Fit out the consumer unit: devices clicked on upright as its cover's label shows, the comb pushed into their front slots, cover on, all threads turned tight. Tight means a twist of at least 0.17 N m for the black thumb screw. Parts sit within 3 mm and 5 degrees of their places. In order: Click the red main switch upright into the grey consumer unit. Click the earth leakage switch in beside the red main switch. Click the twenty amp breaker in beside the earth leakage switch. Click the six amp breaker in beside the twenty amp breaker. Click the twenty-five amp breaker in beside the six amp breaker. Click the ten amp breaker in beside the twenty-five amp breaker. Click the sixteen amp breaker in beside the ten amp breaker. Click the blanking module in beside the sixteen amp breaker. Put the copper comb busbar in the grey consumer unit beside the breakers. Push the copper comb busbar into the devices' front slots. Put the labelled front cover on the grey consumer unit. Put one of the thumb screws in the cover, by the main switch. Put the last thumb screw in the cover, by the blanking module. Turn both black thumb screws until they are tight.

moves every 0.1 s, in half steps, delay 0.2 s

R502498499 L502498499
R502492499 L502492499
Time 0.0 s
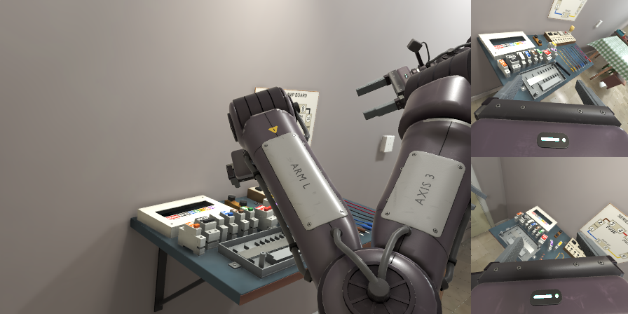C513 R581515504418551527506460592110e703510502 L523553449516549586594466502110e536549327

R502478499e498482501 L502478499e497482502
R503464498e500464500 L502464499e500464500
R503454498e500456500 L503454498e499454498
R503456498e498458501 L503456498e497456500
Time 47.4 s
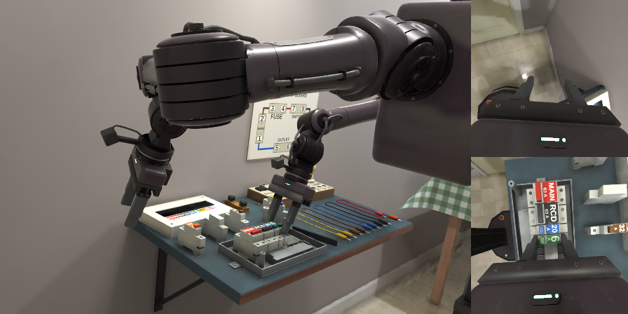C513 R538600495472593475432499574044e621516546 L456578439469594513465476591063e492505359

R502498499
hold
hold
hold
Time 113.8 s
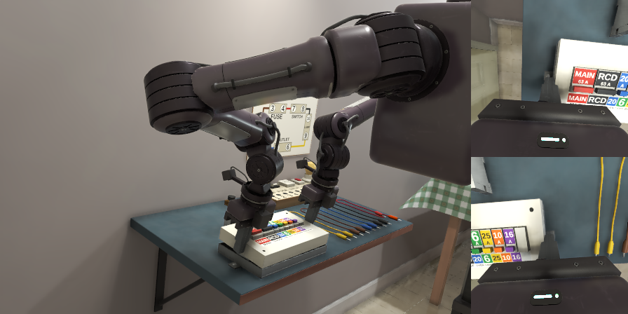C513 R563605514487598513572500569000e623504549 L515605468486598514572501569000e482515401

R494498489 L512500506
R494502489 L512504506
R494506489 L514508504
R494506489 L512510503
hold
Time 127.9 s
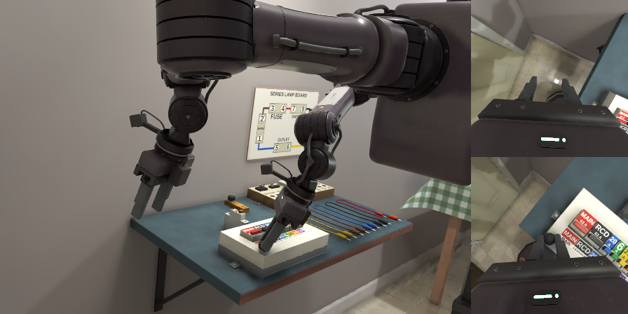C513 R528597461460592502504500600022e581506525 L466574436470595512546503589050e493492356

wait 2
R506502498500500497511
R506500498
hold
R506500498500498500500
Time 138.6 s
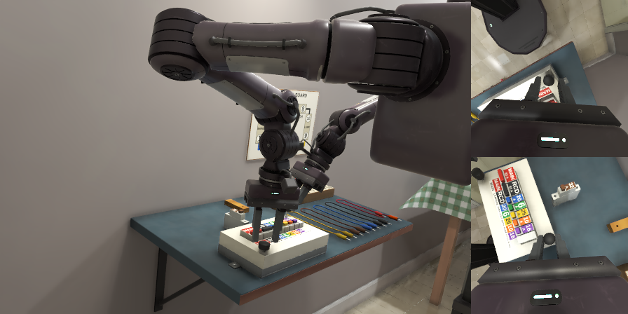C513 R548594520453585476454500589023e643493551 L528593461500600500401500485034e480495413

R502506499
R502508499
R500510497
R500508497
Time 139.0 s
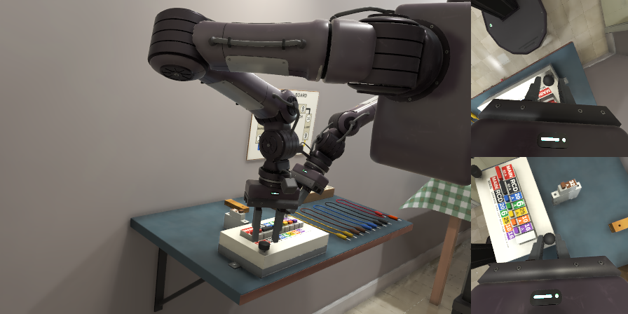C513 R548596520453585476454500589023e642494551 L528593460500600500401500485034e480495413

hold
hold
R500500497500500500510
R500498497
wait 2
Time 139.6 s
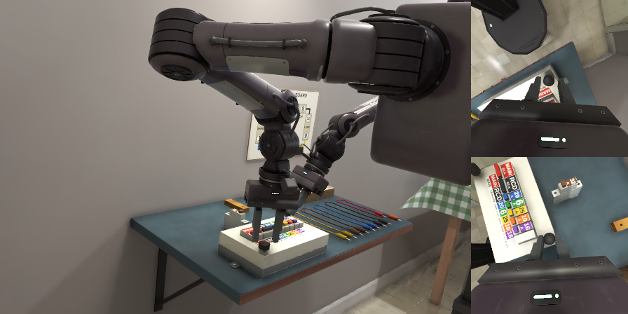C513 R549597520453585476454500589023e642495551 L528593461500600500401500485034e480495414

hold
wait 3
R500494500
R500488500500498500503
R500480497502492496500
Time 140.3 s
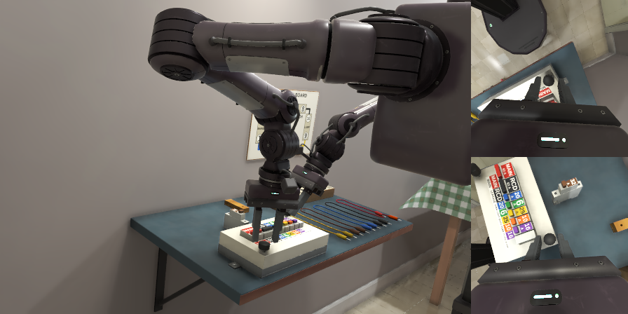C513 R548597520453585475454500589033e642495551 L528593460500600500401500485034e480495413

R502478496505484491500
R503484495512468483500
R503492495518456478500
R503498495524446476500
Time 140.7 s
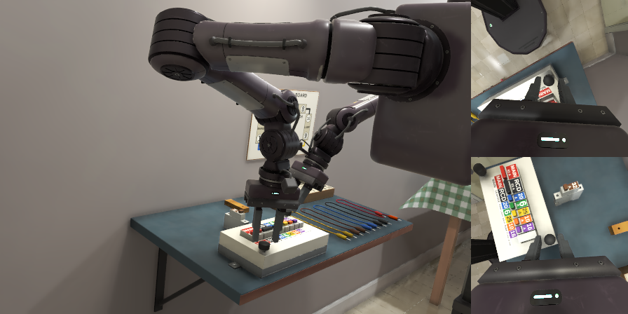C513 R548594520456586474450500587033e640492551 L528593461499600500401500485034e480495413

R503502498528440475500
R502502499532438477500
R500500500533442481500
R501498502530452486500
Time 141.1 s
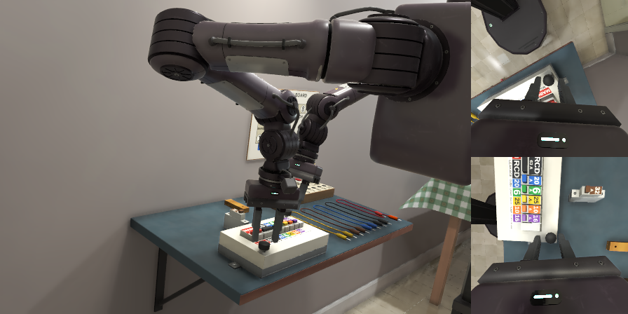C513 R549593520480595477423499564036e622485550 L528593461500600500401500485034e480495414

R501498502524464491500e441476471
R501498502515476496500
R501500502507488499500
hold
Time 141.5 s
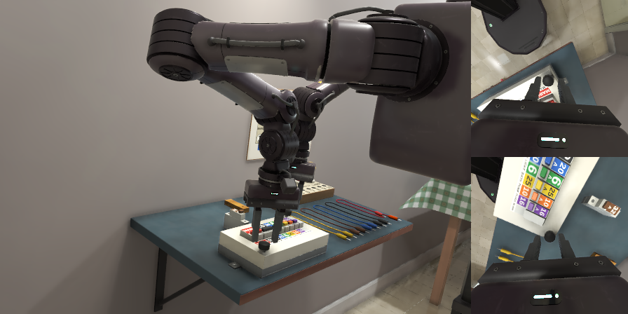C513 R548593520499600497403500526036e605478543 L528593460500600500401500485034e480495414

hold
hold
hold
R503502498500484500497 L502502499500486500500
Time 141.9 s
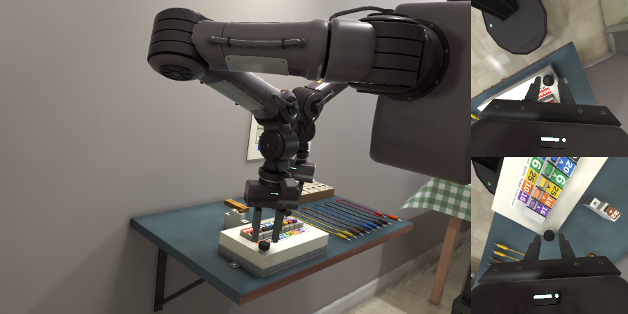C513 R548593520500600500402500520036e603477542 L528593460500600500401500485034e480495414

R503508498500464500500 L503508500500470500500
R502516499500450500500 L502516503500458500500e499508506
R502522499500442500500 L504522505500450500500
R503518500500446500500 L504518505500454500500
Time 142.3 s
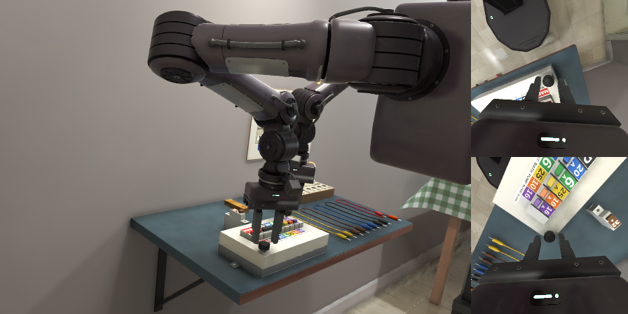C513 R549594520500600500400500507036e602477542 L528594461500600500403500474034e480496413

R503510500500458500484 L504510502500466500483
R502504499500476500500 L503504500500482500500
L502500499
hold
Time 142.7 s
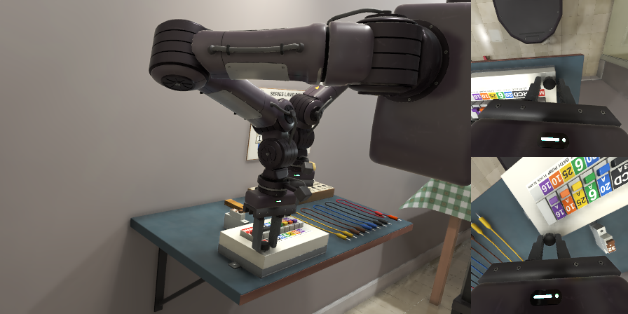C513 R549598520500600500406500467024e599476540 L528598461500600500418500443034e480499415

hold
hold
R502500499500506500500 L502498499501504502493
R502500499500530500500 L502498499502528499504
R502500499500560500500 L502498499500558500500
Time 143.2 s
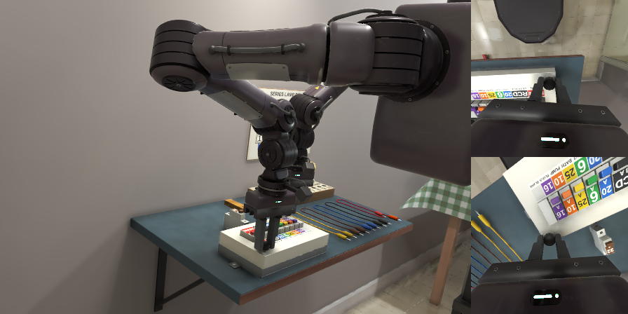C513 R549598520500600500406500466024e599476540 L528598461500600500418500443023e480500415

R500500497500588500500 L502498499500588500500e502482512
R500500497500606500500 L503498500500606500500
R500500497500616500500 L503498500500614500500
R500500497500618500500 L503498500500616500500e499480511
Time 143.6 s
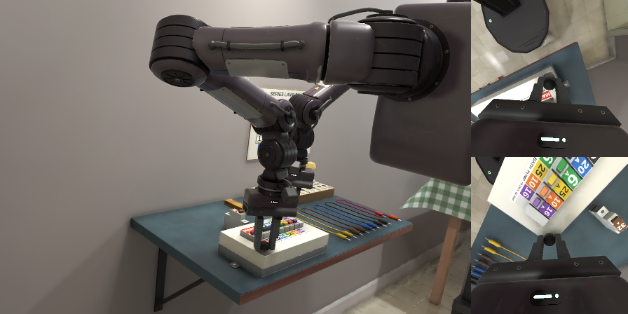C513 R549598520500600500400500506024e601479542 L528598461500600500402500479023e480498415

R502500496500618500500 L504498499500616500500
R502500496500618500500e511530507 L504498499500616500500e501478514
R502500496501616502500 L504498499500616500500
R502500496501616502500 L504498499500618500500e504478515
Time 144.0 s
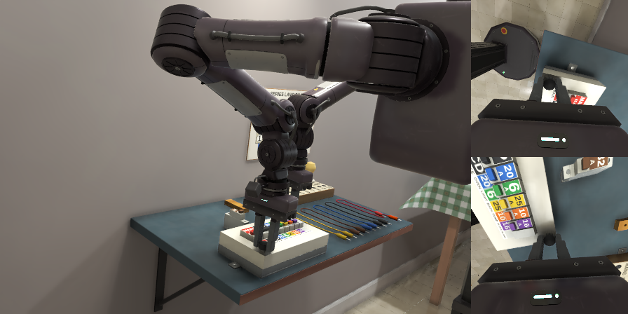C513 R549598520501600500449500586024e605487544 L528598461500600500428500569023e481494418

R502500496500618500500 L504498499500616500500
R502500496500618500500 L506498498500616500500e505476516
R502500496501618502500 L506498498500616500500e502492506
R502500496501618502500e508530501 L505498496500616500500
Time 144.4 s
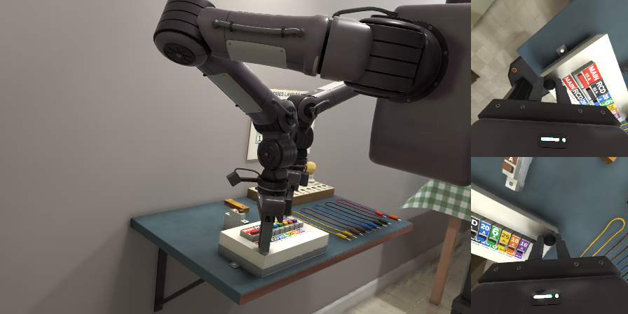C513 R549598520501600500534500594024e608493546 L528598462500600500507500600023e481489420

R502500496500618500500 L505498496500618500500e499506498
R502500496500616500500 L505498496500618500500
R502500496500616500500 L505498496499616498500e502498506
R502500496500618500500e502510499 L505498496498616501500e503504500
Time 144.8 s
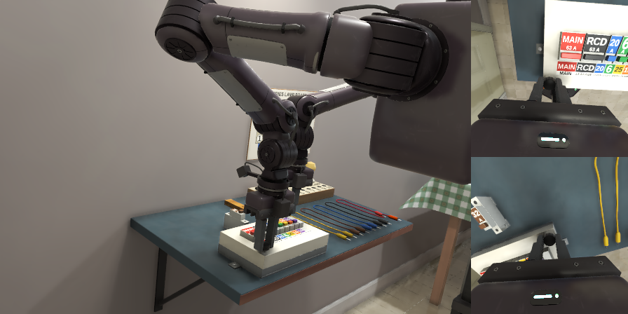C513 R549598520500600500590500544024e611499546 L528598462500600501575500566023e482487421

R502500496500618500500e496502498 L503498495500616500500
R501500494500616500500e499506498 L503498495500616500500e499506498
R501500494500616500500e496502498 L503498495498616501500
R501500494500618500500e497502500 L502498496498616501500e501498507
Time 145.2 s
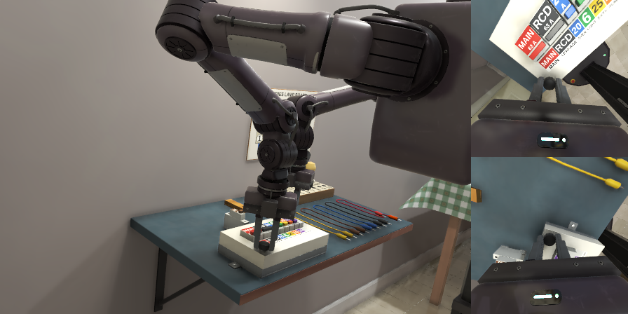C513 R549598520500600500586500449024e612502546 L528598462500600501597500474023e482487422

R501500494500616500500e497500500 L502498496498616501500e499506498
R500500497500616500500e499506498 L502498496500616500500
R500500497501616502500e496500498 L502496496500616500500
R500500497501614502500 L500496497498614501500
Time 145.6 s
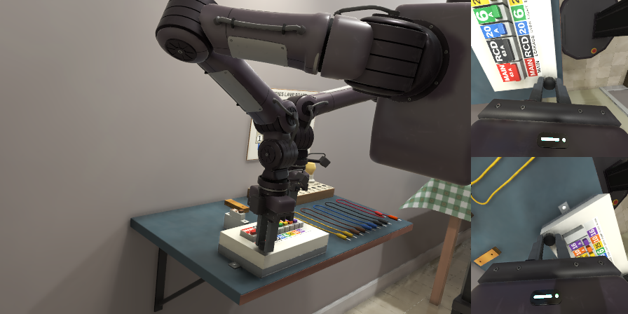C513 R549598520500600500516500401024e612502546 L528598462500600500542500409023e482488421

R500500497500598500500e498514497 L500496497498598501500
R500500497500576500500 L500496497500574500500
R500500497500542500500 L500496497500542500500
hold
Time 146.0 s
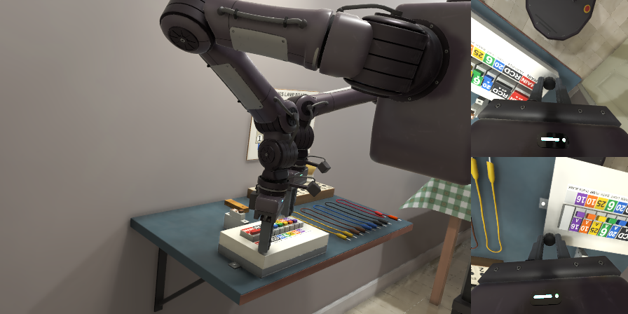C513 R549598520500600500442500418024e612504546 L529598462500600500466500406023e483483424

hold
hold
R500500497500500500510 L502496499500500500510
hold
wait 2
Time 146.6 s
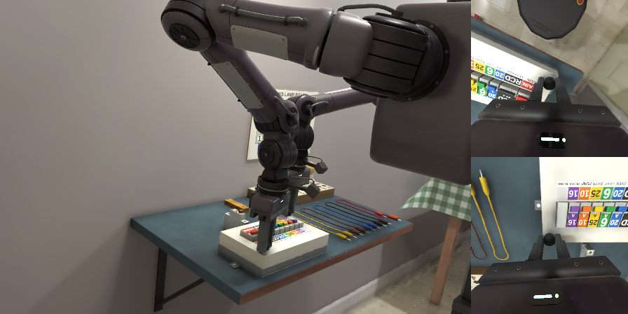C513 R549598520500600499433500426024e613505546 L528598462500600500455500411023e483482425

hold
hold
hold
hold
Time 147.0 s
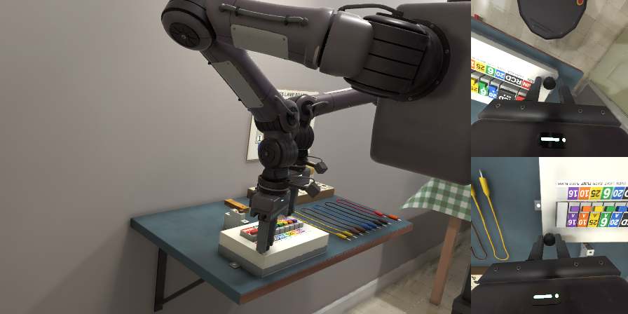C513 R549598520500600499433500426024e613505546 L529598462500600500455500411033e483482425

R503496498500484500500 L500498497500484500500
R504492499500458500500 L500494497500456500500
R503490500501430502500e494476502 L503492498500428500500
R500490500501406502500 L502492499498404501500
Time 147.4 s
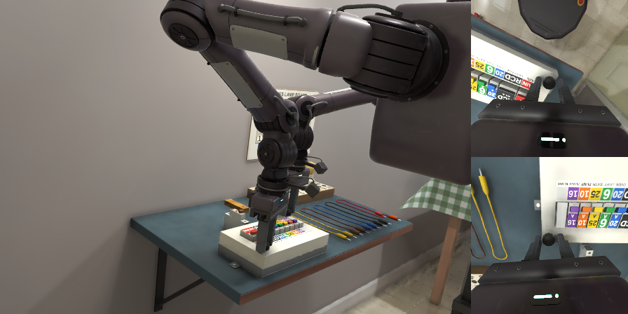C513 R549598520500600499436500423034e613505546 L528598461500600500460500409033e483482424

R500492500500392500500 L502492499500390500500
R502496499500388500500 L502496499501386502500
R502498499500388500500e485474497 L502498499500386500500
R503498498500390500500 L502498499500384500500
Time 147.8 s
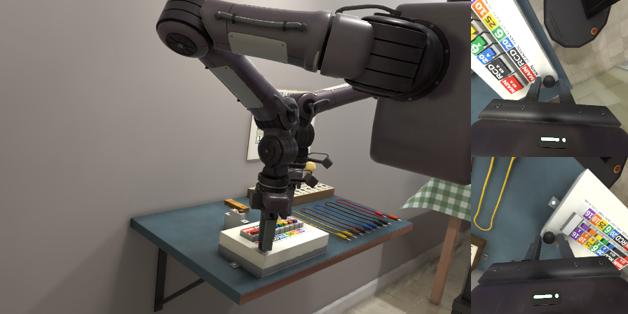C513 R549596520500600500486500401034e612500547 L528597461500600500515500401033e482486421

R502498499500388500500 L502500499500384500500e497516493
R502498499500388500500 L502500499500386500500
R503498500500390500500e486472496 L500498500500386500500
R503500500501388502500 L502498499500384500500
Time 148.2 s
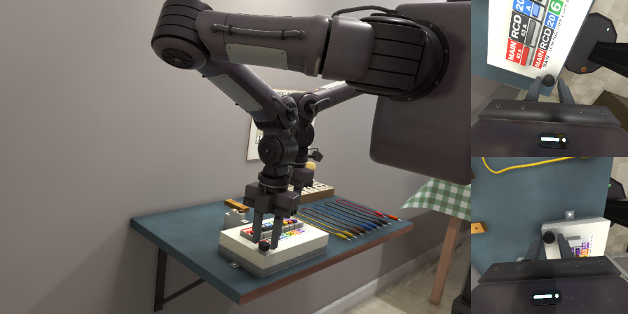C513 R549596520500600499565499424034e609494546 L528596461500600500585500448033e481491418

R502498499501388502500 L503498500501384502500
R502498499500388500500e483468491 L503500498498386501500
R502498499500388500500 L503500498500386500500
R502498499500388500500 L502500499500384500500e501514494
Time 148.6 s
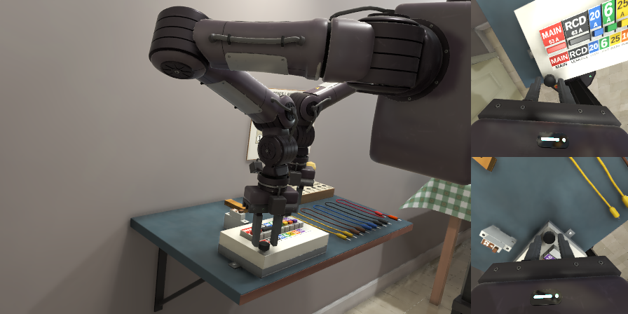C513 R549596520500600500600500509034e607488545 L528596462500600501591500542033e480495415

R502500499500390500500 L502498499500386500500
R503498500500390500500 L502498499500386500500
R503498500500388500500e493488495 L503500500500386500500
R502498499500388500500e501502502 L502500499498384501500
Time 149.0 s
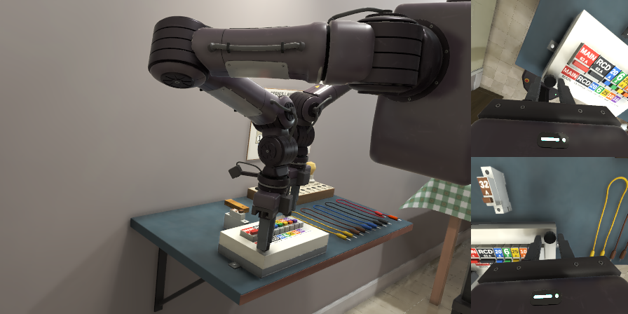C513 R549596520500600500568500574034e603481543 L528596461500600500537500593033e480499414

R502500499500388500500e497502500 L503498500500384500500e499494506
R502500499500390500500e496500498 L503498500500386500500
R502498499500388500500e497502500 L502498499500386500500e500502500
R503498500500388500500e499500498 L502500499500384500500e502504499
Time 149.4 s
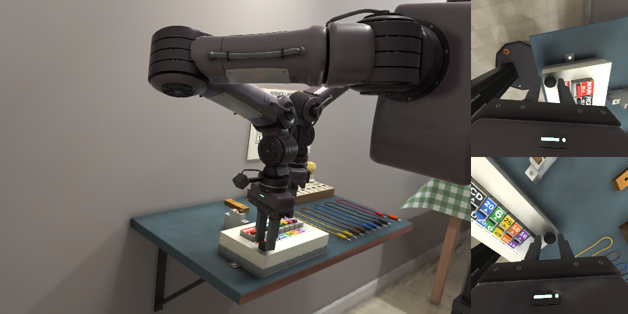C513 R549596520500600500480500598034e603480542 L528596461500600500444500583033e480501413

R503500500500388500500e500506500 L502502499500384500500e501494504
R502504499500390500500 L502504499500386500500
R502508499500400500500 L503506500500396500500
R502508499500416500500 L502508499500414500500e503512500
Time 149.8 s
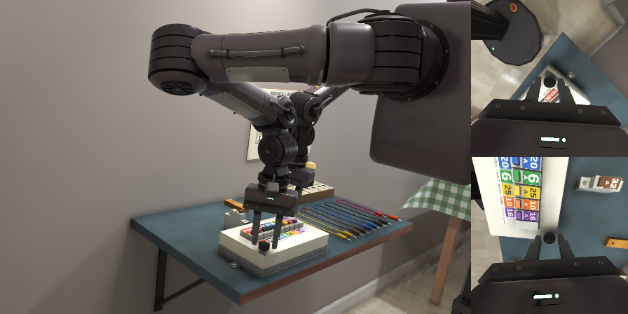C513 R549596520500600500413500550034e603480542 L528597461500600500401500510033e480501413

R503506498500444500484 L502506499500442500484e501506502
R502502499500476500500 L502502499500474500500
R503498500500494500500
R503498500 L503498500
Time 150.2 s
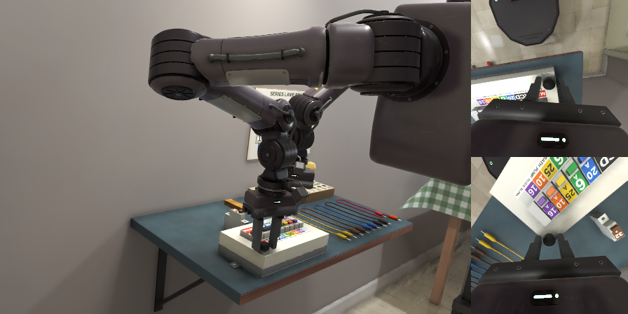C513 R549598520500600500400500490034e600477540 L528598461500600500414500449033e480503412

hold
hold
R502498499500516500493 L502498499500516500500
R502498499500544500504 L502498499500544500493
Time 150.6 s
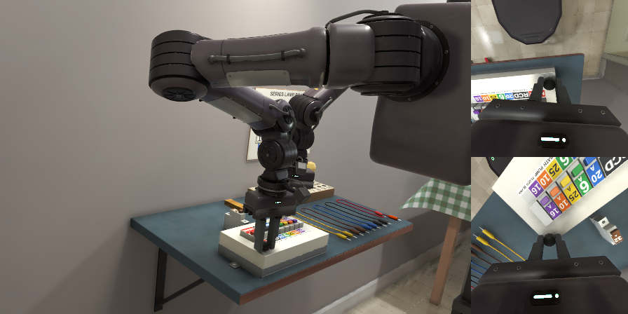C513 R549598520500600500401500487024e599477540 L528598461500600500415500447023e480503412

R502498499500574500500 L502498499501574502504
R502498499500598500500 L502498499501598502500e500484510
R502498499500612500500 L502498499500612500500
R502498499500616500500 L503498500500616500500
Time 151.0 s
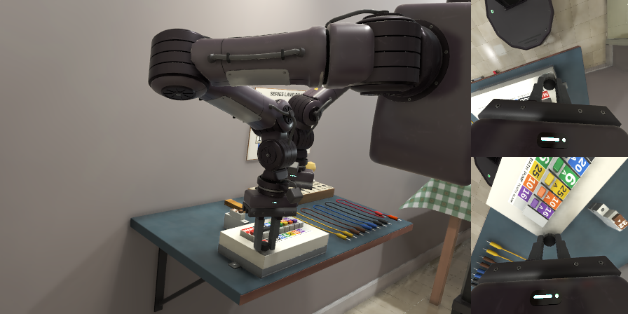C513 R549598520500600500400500510024e601480541 L528598461500600500406500467023e480503412

R502498499501616502500 L503498500501616502500e501480514
R502498499500614500500 L504498499500616500500
R503498498500616500500 L504498499500616500500
R503498498501616502500 L504498499500616500500e501480514
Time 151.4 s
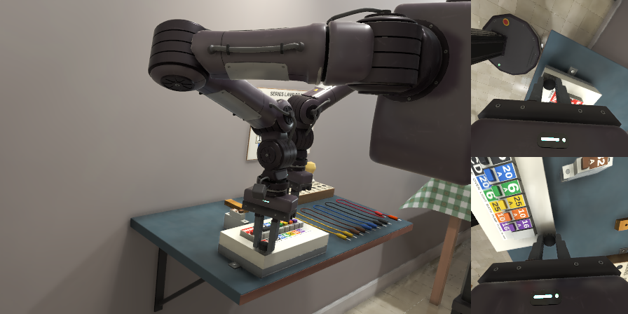C513 R548598520500600500441500581024e605487544 L528599461500600500412500548023e480499414

R503498498500616500500 L506498498500616500500
R503498498500616500500e507524502 L506498498500616500500
R503498498500616500500 L505498496500616500500e503480513
R502498496500616500500 L505498496500616500500
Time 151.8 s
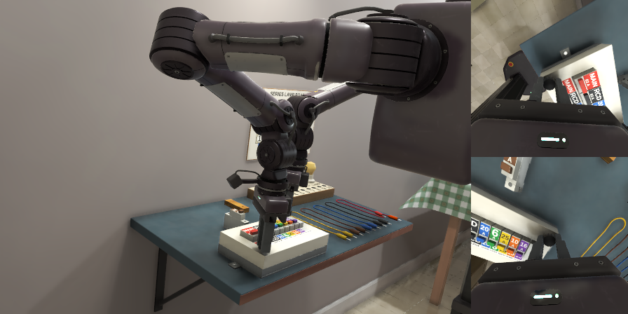C513 R548598520500600500524500597024e609494546 L528599462500600500481500598023e481494417

R502498496500616500500 L505498496500618500500e504474512
R502498496500616500500 L505498496500618500500
R502498496500616500500 L505498496500616500500
R502498496500616500500e499512498 L503498495500616500500e500496503
